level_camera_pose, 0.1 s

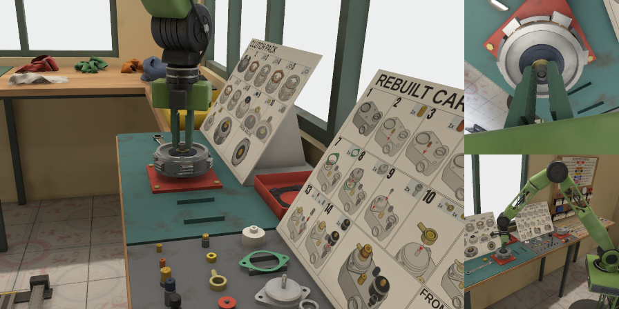R -93 282 834, 0 100 0, 99 0 -13, 16. Base. Camera 1154, 1 33 94, 100 -4 0
R477571458500600500599500487016 B500500500

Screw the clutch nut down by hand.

R477570458500600500598500479000
